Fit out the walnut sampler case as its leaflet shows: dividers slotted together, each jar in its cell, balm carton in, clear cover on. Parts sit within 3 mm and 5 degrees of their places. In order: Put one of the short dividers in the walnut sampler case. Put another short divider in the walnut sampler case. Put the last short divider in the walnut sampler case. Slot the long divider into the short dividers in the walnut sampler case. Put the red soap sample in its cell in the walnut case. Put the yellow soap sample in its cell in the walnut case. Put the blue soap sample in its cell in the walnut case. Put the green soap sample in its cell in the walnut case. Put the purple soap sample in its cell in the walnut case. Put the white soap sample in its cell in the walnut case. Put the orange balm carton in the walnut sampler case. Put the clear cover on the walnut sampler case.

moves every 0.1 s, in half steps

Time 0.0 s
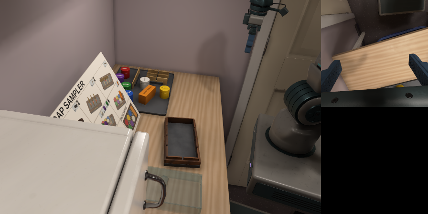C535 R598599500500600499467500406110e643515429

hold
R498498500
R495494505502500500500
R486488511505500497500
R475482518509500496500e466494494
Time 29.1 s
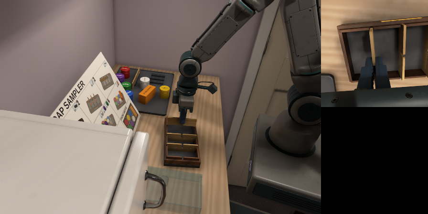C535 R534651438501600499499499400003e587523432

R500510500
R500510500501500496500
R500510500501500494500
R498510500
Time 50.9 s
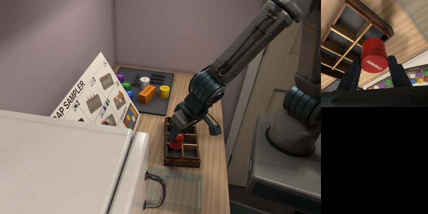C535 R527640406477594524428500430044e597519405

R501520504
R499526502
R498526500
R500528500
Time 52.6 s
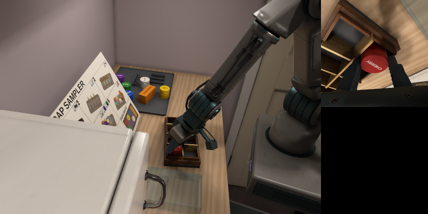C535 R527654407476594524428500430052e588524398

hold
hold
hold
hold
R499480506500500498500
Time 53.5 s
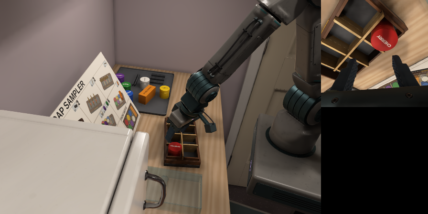C535 R526645417479595521429500430057e593520409

R491480611492500492506
R491486611492500492500
R489492613492498492500
R490496615494498491500
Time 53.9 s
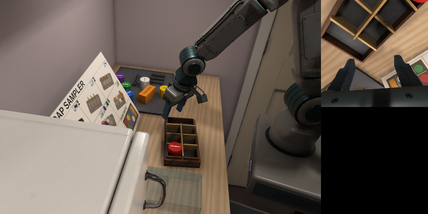C535 R524642441485598515429500429063e592520422

R492496615494498491500
R491498613492498492500
R491500613492498494500
R491504613492500494500
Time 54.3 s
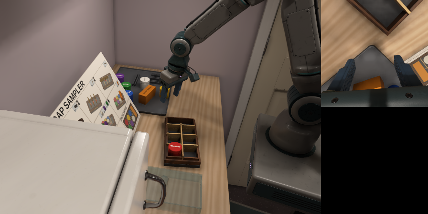C535 R522642465491599509430500428063e587523434

R491506613494500491500
R491510613494498491500
R491514611492498492500
R492520596492500494500e473542570
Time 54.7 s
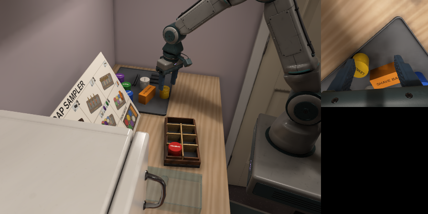C535 R520643488497600503431500428063e580531448

R494522579495500495500
R495522550497498497500
R498520527
R498512511500500498500
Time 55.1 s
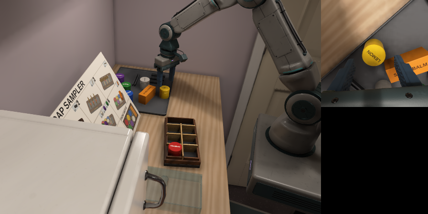C535 R519648501500600500431500427063e576538458

R501504504
hold
hold
R500514498
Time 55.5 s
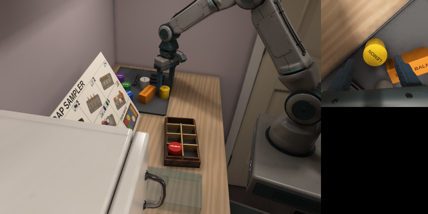C535 R519649501500600500431500427063e575538458

R501530496
R501538498
R500532498
R500522500
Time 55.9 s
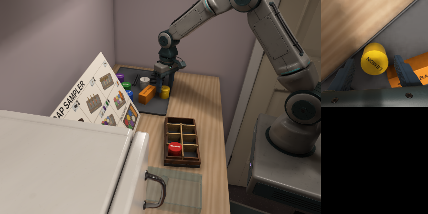C535 R519656500501600499431500428063e573541460

R500512500
hold
hold
R500498500502500501476
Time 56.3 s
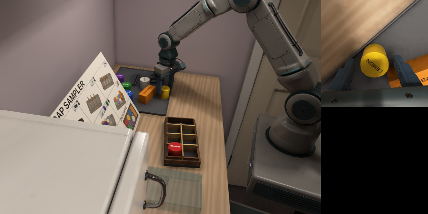C535 R519657501500600500431500428057e572542460

hold
R500500500500500500500
R500500500
R500500500500500500493
R500500500500500500504
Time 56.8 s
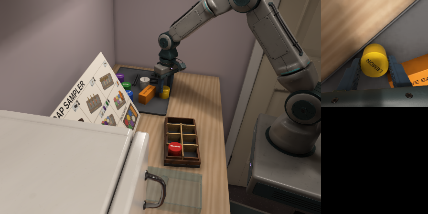C535 R519657500500600500431500428044e572541460

hold
hold
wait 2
R500478498
R501454494
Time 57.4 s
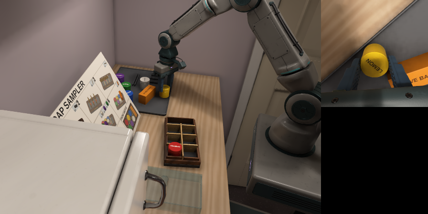C535 R519656500500600500431500428044e573541459

R504436472
R506430447500502500500
R507438422
R510450409
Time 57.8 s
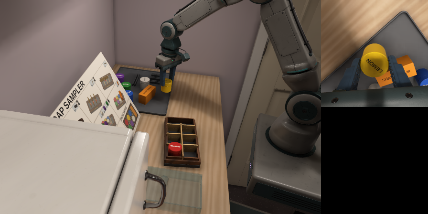C535 R520641488500600500430500428044e579532450

R510464403
R510472401
R511480399500502500500
R511484397
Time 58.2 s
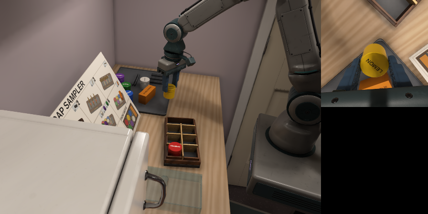C535 R522635467500600501430500429044e586524439

R511490395
R511494395498500499500
R511498395498502499500
R511500397
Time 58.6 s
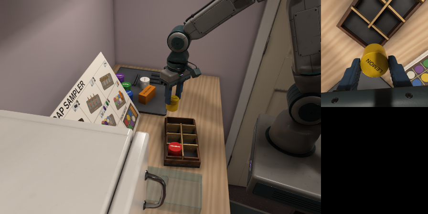C535 R525634444500600500429500430044e591521430

R509506397
R510512399
R510518411
R508522428500502500500
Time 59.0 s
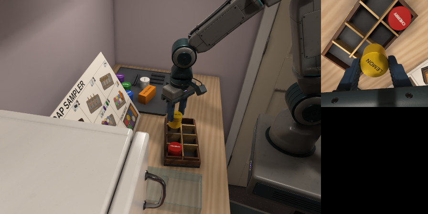C535 R527637424501600500429501430044e592520423

R504524454
R501520477
R502512491
hold
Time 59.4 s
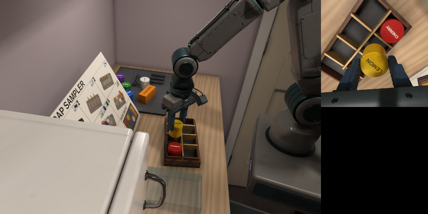C535 R527641419501600500428501430044e590521421

hold
hold
R500510502
R500520500
R500526500
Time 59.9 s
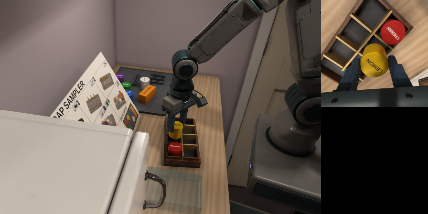C535 R527643419501600500428501430044e588521422

R500526500
R502528500
R500532500
R500532500
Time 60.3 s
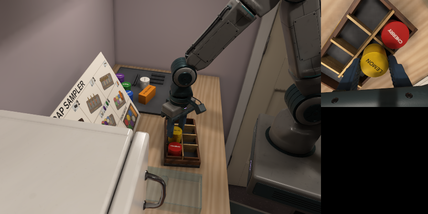C535 R527649419501600501429501430044e584523422

R500530500498500500500
R500522500
R500514500
R500506500
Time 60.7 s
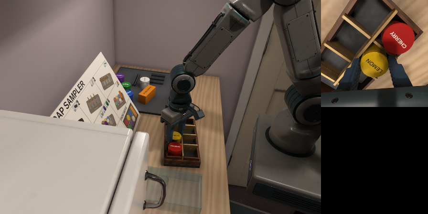C535 R527654419501600500428500430044e580525422

hold
hold
R500502500500500500514
R500502500500500500513
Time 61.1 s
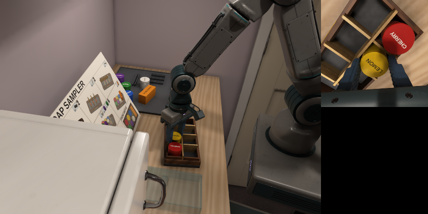C535 R527654419500600500429500430044e580525422

hold
hold
hold
hold
R499480506
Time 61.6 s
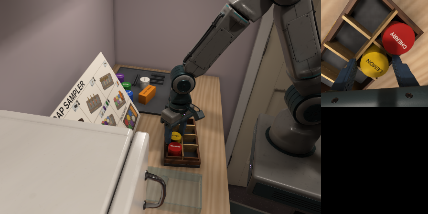C535 R527654419501600500429501430057e580526422

R500462516
R499454548500502500500
R496462579500506500500
R488472597500506500500
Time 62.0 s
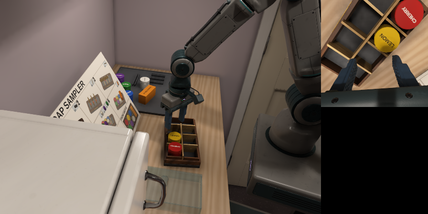C535 R527646431500600500427500432057e586523425

R483480603500506500506
R474486602500506500500
R466490600500506500500
R457492596502506500500
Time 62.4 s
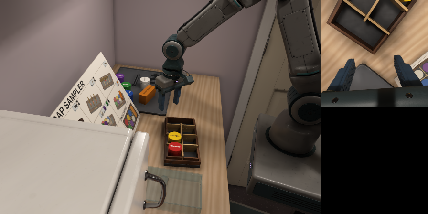C535 R520643453500600499424500435063e584525433

R449494592502506500500
R440498586500506500500
R430502580500506500500
R423504573500506502500
